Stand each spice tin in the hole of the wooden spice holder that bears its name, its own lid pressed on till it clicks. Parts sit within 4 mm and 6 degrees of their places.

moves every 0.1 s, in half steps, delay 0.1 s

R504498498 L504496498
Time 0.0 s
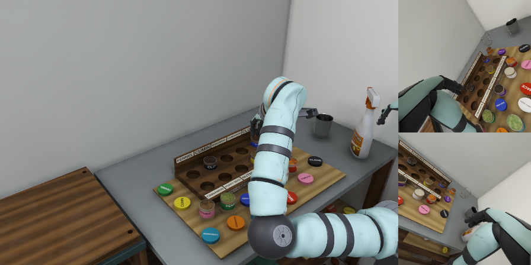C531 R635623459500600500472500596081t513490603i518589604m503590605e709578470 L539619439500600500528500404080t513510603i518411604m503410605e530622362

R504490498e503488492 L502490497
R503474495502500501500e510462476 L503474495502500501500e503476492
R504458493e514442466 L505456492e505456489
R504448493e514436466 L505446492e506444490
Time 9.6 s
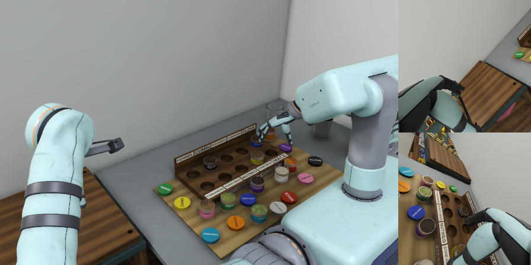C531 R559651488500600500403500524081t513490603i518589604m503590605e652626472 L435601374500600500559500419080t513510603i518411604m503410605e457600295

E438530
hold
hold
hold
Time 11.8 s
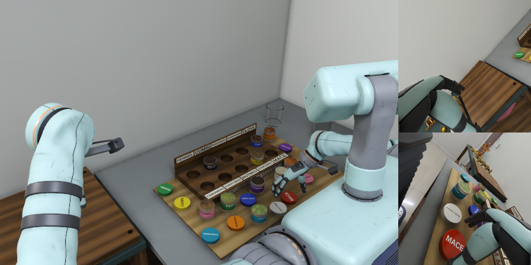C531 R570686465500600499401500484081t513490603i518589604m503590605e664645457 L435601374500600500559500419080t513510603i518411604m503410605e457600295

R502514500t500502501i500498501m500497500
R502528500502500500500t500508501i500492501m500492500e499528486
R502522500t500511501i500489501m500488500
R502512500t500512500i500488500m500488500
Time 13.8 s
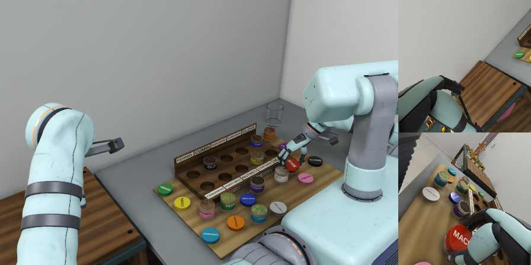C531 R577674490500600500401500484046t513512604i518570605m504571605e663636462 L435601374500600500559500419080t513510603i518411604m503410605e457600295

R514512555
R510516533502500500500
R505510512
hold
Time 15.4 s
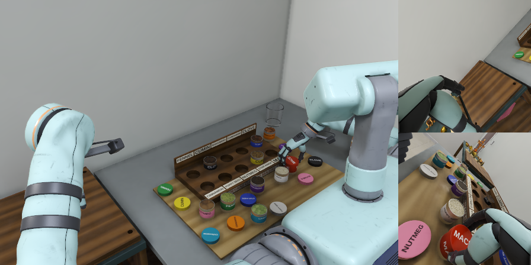C531 R580683503499600501401499484046t513511604i518569605m504570605e659642463 L435601373500600500559500419080t513510603i518411604m503410605e457600295

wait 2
R504516500
hold
R504516500
hold
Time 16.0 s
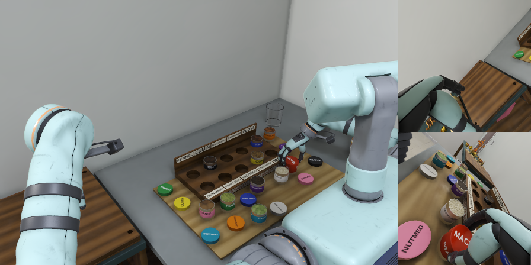C531 R580683503499600500401499484046t513511604i518569605m504570604e658642463 L435601373500600500559500419080t513510603i518411604m503410605e457600295

hold
R504520500
R504522500
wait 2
R504524502
R504526502
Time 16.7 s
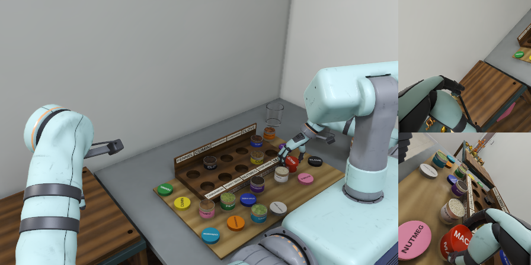C531 R580683503499600500401499484046t512510604i518569605m504570604e658643463 L435601373500600500559500419080t513510603i518411604m503410605e457600295

hold
hold
hold
R504504500498502498500
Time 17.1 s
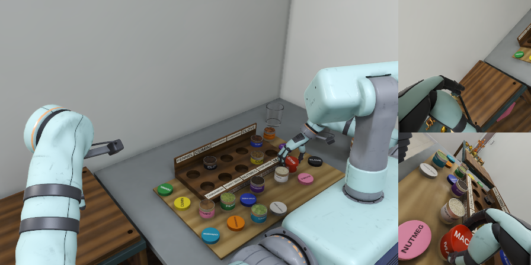C531 R580683503499600501401499484046t512510604i518569605m504569604e658643463 L435601373500600500559500419080t513510603i518411604m503410605e457600295

R504478502498506498500
R500444506500510498500
R493416512500512500500
R476432534500512500500
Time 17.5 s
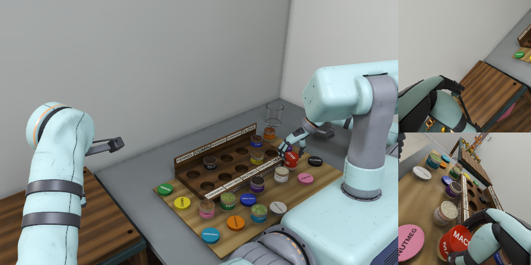C531 R580676505500600500401500490046t512510604i518569605m504570605e659639464 L435601374500600500559500419080t513510603i518411604m503410605e457600295

R456466563500514500500
R447494576500514500500
R449508575502512500500
R464520552502510500500
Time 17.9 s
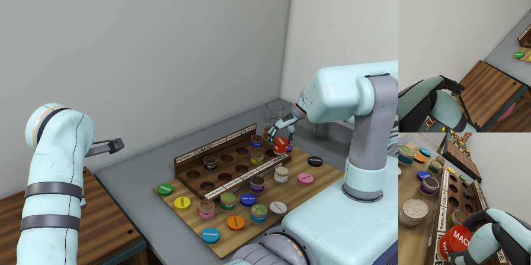C531 R570670518500600499400500499046t512510604i518569605m504570605e648636472 L435601373500600500559500419080t513510603i518411604m503410605e457600295

R482524527502508500500
R495514508
hold
hold
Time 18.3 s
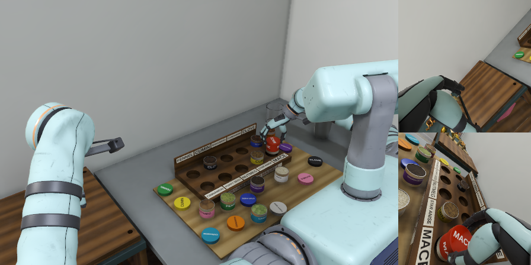C531 R566674524500600500400500504046t512510604i518569605m504570605e640639475 L435601374500600500559500419080t513510603i518411604m503410605e457600295

hold
hold
hold
R500504500
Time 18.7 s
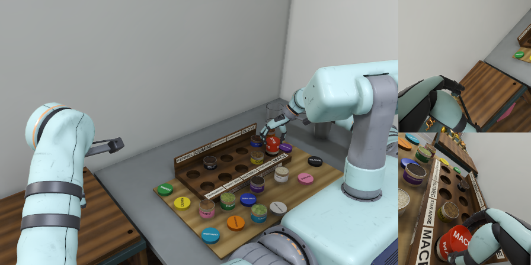C531 R566674524500600500400500504046t512510604i518569605m504570605e640639475 L435601374500600500559500419080t513510603i518411604m503410605e457600295

R500512502500500502500i499477496m500487498
R500516502
R500516500
hold
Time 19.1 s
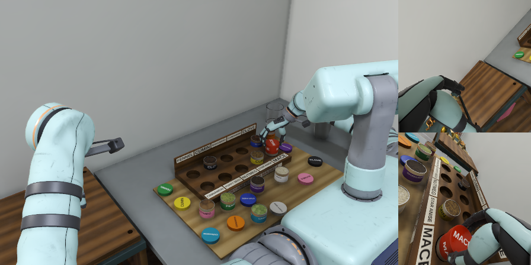C531 R566677525500600500400500504046t512510604i519569605m503569605e640641474 L435601374500600500559500419080t513510603i518411604m503410605e457600295

R502500498
hold
hold
R500508498
R500518498t502526495i499483497m501490498
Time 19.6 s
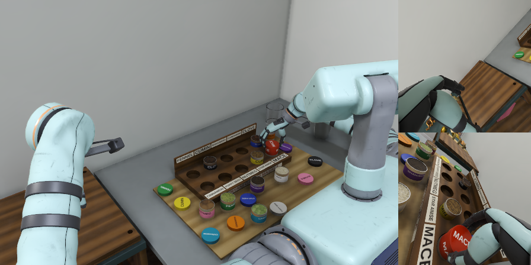C531 R566679525500600500400500504046t512510604i519569605m503569605e639642474 L435601374500600500559500419080t513510603i518411604m503410605e457600295

R502512498t501509499i499494499m500497499
R502502498t500499500i500501500m500501500
Rt500499500i500501500
R502496498t500499500i500502500m500502500
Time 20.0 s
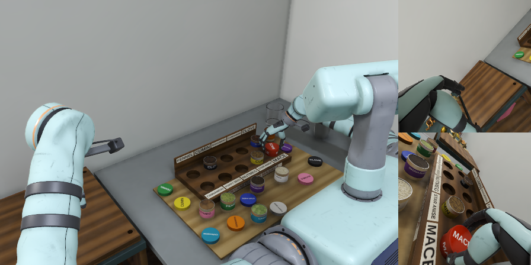C531 R566681524499600500400499504051t512507604i519571605m503571605e639643474 L435601373500600500559500419080t513510603i518411604m503410605e457600295

Rt500499500i500502500m500503500
R502492498t500495500i500505500m500506500
R502478496500498500500t500492500i500508500m500507500
R509464489500496500500t500494500i499505500m500504500
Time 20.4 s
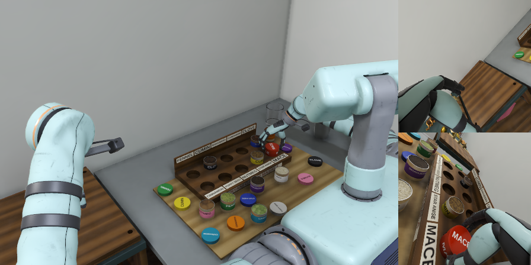C531 R566679524500600500400500503060t512503604i519576605m503576605e640642474 L435601374500600500559500419080t513510603i518411604m503410605e457600295

R529466462500492500500t500498500i499501500m500501500
R547474435500490500500e566488472
R558486420500488500500e577488461
R562496414498488500500e579482455
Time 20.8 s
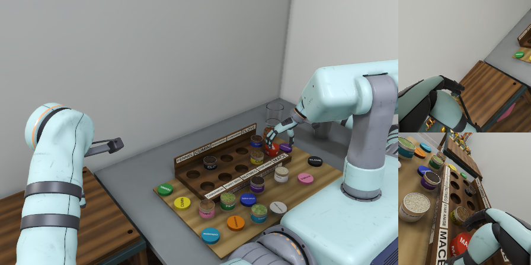C531 R575674512500600501400500496064t512501604i518577605m503577605e653638469 L435601374500600500559500419080t513510603i518411604m503410605e457600295

R562508414498488500500e576484449
R560520418498488500500t500501500e570492445
R553536427498490500500e556502448
R542550441498490500500
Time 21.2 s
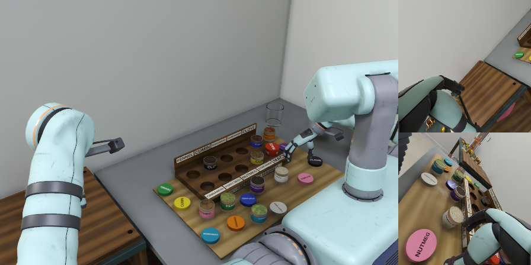C531 R586677497500600501401500489063t512501604i518577605m503577605e666636460 L435601373500600500559500419080t513510603i518411604m503410605e457600295

R527548462498492500500
R513538481498494500500
R505520492
hold
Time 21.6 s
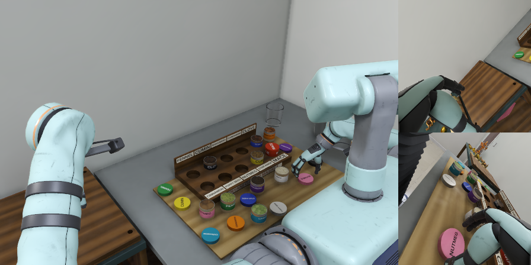C531 R591687490499600500401499484063t512502604i518577605m503577605e671640452 L435601374500600500559500419080t513510603i518411604m503410605e457600295

hold
R502498498
R502500498t500504500i500498500m500497500
R502510498t500506500i500495500m500495500
R500520498502500498500t500506500m500495500
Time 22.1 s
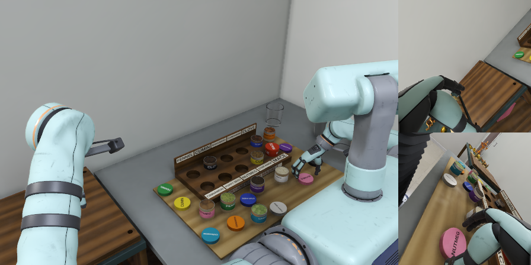C531 R591687490500600500401500484062t512502604i518576605m503577605e671640452 L435601374500600500559500419080t513510603i518411604m503410605e457600295

R500520498t500505500i500495500m500495500
R500512498500500500500t500502500i500499500m500499500
R502504498t501513500i500493500m500496500
Rt502525497i500485499m500493499
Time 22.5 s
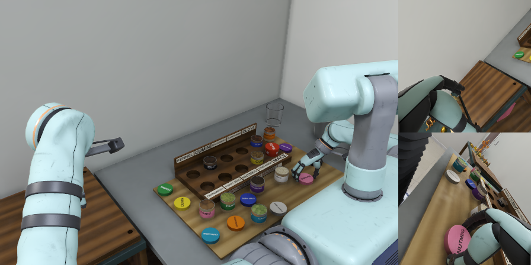C531 R591691490500600500401500484052t512507604i518572605m503571605e671643452 L435601374500600500559500419080t513510603i518411604m503410605e457600295

Rt502529495i500482498m500491499
Rt502524495i499485498m500492498
R500496498t502526494i499482497m501490498
R500478498t503532492i499477496m501488498
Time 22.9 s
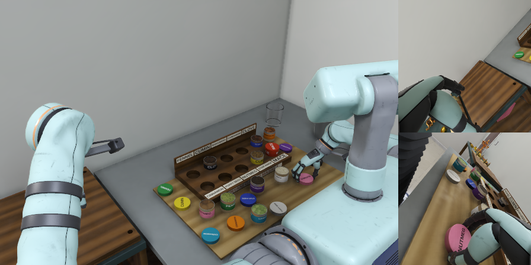C531 R591692490500600500401500484047t512511605i518571605m503571605e671643451 L435601374500600500559500419080t513510603i518411604m503410605e457600295

R498456496t503533491m501488498
R487434491i499477496
R467422482
R440442470
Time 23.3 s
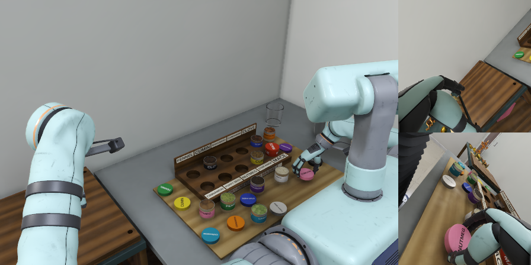C531 R589681488500600500401500484047t513511605i518570605m503570605e671635455 L435601374500600500559500419080t513510603i518411604m503410605e457600295

R419470460
R409488458e447526542
R407496455e437538542
R407498453e429540539
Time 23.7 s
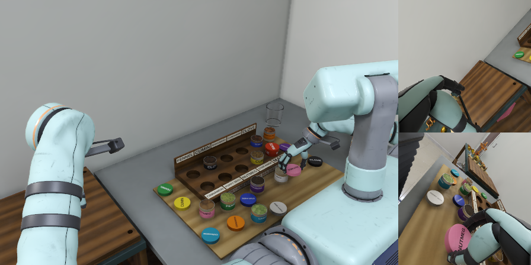C531 R573675481501600500401501484047t513511605i518570605m503570605e663636462 L435601374500600500559500419080t513510603i518411604m503410605e457600295

R407498453
R405498453
R405498453
R405498455
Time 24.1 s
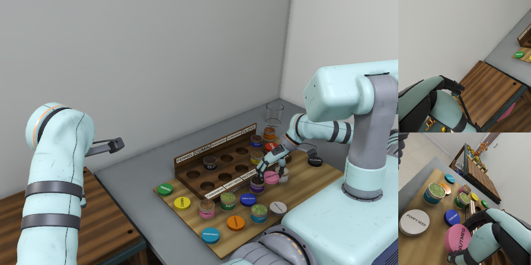C531 R553675472501600500401501484047t513511605i518570605m503570605e646643470 L435601374500600500559500419080t513510603i518411604m503410605e457600295

R407498455e399532517
R407498453e397530509
R407498453e395522505
R405498453e394516499
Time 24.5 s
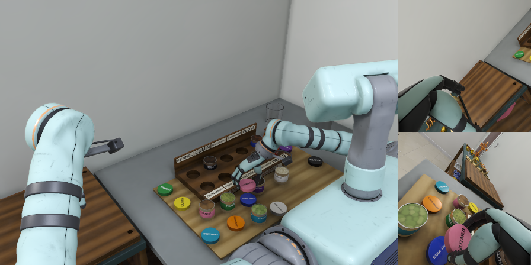C531 R529675461501600500401501484047t513511605i518570605m503570605e618650475 L435601374500600500559500419080t513510603i518411604m503410605e457600295

R407498453e396512491
R411498456e403508485
R419502460e411508480
R438506468
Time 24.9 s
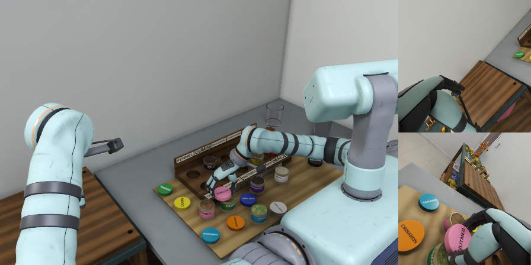C531 R511675452501600500401501484047t513511605i518570605m503570605e602651474 L435601373500600500559500419080t513510603i518411604m503410605e457600295

R459508477
R483504489
hold
hold
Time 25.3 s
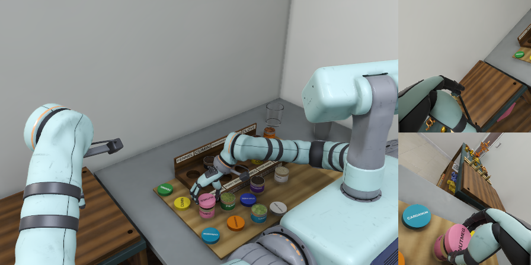C531 R501677448501600500401501484047t513511605i518570605m503570605e592652471 L435601373500600500559500419080t513510603i518411604m503410605e457600295

hold
R502506500
R502514502500500502500
R502518500
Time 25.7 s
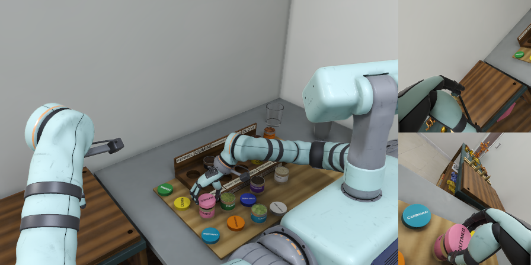C531 R501678448500600500401500484047t513511605i518570605m503570605e592653470 L435601373500600500559500419080t513510603i518411604m503410605e457600295

R502518500
R504520500
R504520498
R502520498
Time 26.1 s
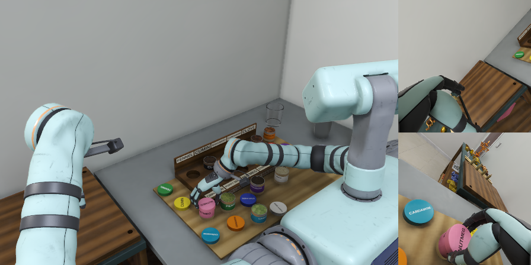C531 R501682448499600500401499484047t513511605i518570605m503570605e593656469 L435601373500600500559500419080t513510603i518411604m503410605e457600295

R502524500
hold
hold
hold
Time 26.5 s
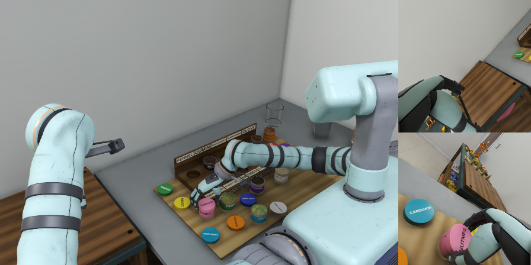C531 R501683448498600500401498484046t512511604i517570605m503570605e593656469 L435601373500600500559500419080t513510603i518411604m503410605e457600295

hold
R504502500
R504478500
R502444500
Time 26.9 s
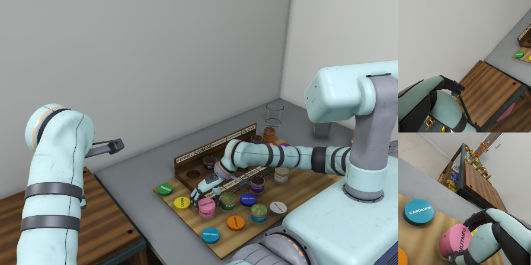C531 R501682448499600500401499484047t512511604i517570605m503570605e593656469 L435601373500600500559500419080t513510603i518411604m503410605e457600295

R506414502
R522422524
R539444551e530470524
R549470572e549486519
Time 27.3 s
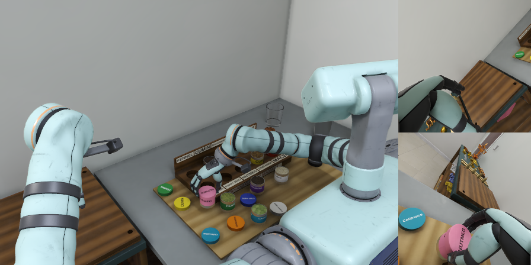C531 R502669450499600500401499484047t512511604i518570605m503570605e593647474 L435601373500600500559500419080t513510603i518411604m503410605e457600295

R555490580e557494514
R556496584
R556498584
R554498582
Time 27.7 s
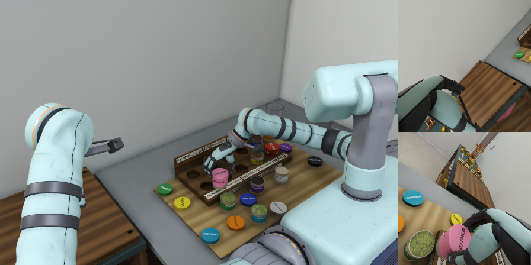C531 R513665467499600500401499484047t512511604i518570605m503570605e605645477 L435601374500600500559500419080t513510603i518411604m503410605e457600295

R555498580
R554500582
R554502582e530498500
R551516574
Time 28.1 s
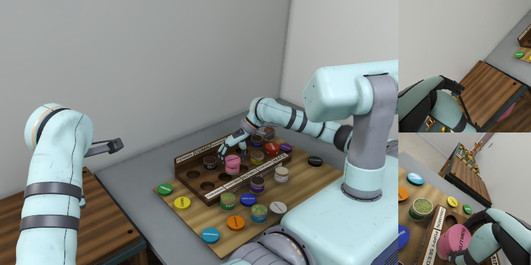C531 R526666488499600500401499484047t512511604i518570605m503570605e618643478 L435601373500600500559500419080t513510603i518411604m503410605e457600295

R544530561
R527534538
R513530517
R506516506
